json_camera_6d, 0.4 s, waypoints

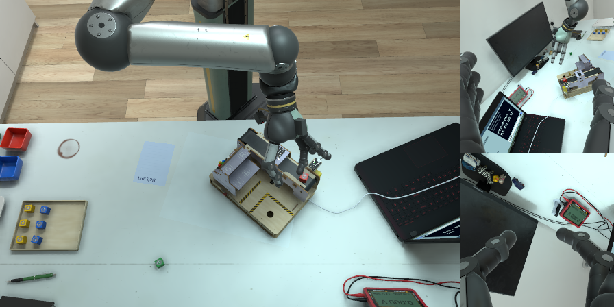R 130 44 779, 17 91 37, 79 -35 51, 47, tips 0 -34 145, 23 102 129, 0 30 146, -23 100 132. L 503 -361 691, -68 72 -12, -57 -42 71, 126, tips 0 76 145, 23 -74 147, 0 -74 147, -23 -74 147. Camera 1030, -4 -45 -89
{"right": {"position": [0.130, 0.044, 0.779], "rotation": [-0.593, -0.204, 0.779, 0.787, -0.351, 0.507], "gripper": 0.047, "thumb": [0.000, -0.034, 0.145], "index": [0.023, 0.102, 0.129], "middle": [0.000, 0.030, 0.146], "ring": [-0.023, 0.100, 0.132]}, "left": {"position": [0.503, -0.361, 0.691], "rotation": [-0.464, -0.553, -0.692, -0.567, -0.416, 0.711], "gripper": 0.126, "thumb": [0.000, 0.076, 0.145], "index": [0.023, -0.074, 0.147], "middle": [0.000, -0.074, 0.147], "ring": [-0.023, -0.074, 0.147]}}

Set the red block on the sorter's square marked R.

{"right": {"position": [0.170, 0.052, 0.856], "rotation": [-0.139, -0.461, 0.876, 0.990, -0.064, 0.123], "gripper": 0.047, "thumb": [0.000, -0.034, 0.145], "index": [0.023, 0.103, 0.129], "middle": [0.000, 0.031, 0.146], "ring": [-0.023, 0.103, 0.130]}, "left": {"position": [0.504, -0.361, 0.691], "rotation": [-0.464, -0.554, -0.692, -0.566, -0.415, 0.712], "gripper": 0.126, "thumb": [0.000, 0.076, 0.145], "index": [0.023, -0.074, 0.147], "middle": [0.000, -0.074, 0.147], "ring": [-0.023, -0.074, 0.147]}}
